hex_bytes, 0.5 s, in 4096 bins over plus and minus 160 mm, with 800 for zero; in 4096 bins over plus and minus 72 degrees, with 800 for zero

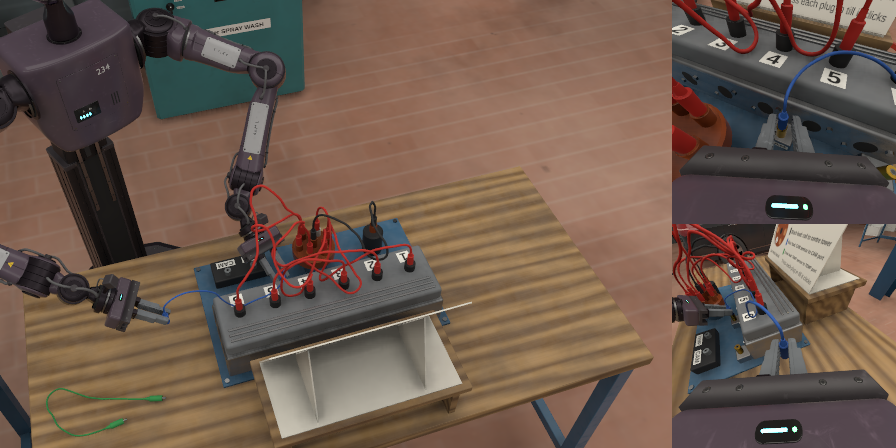R -385 1409 931, 89 46 -3, -3 0 -100, 12. L -132 1514 1125, 53 53 -67, -78 0 -62, 21. Base. Camera 1590, 1 76 65, 100 -1 0

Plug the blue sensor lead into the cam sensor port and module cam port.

73E71C8508157567F4FED85A80563480280B804CE3800800800
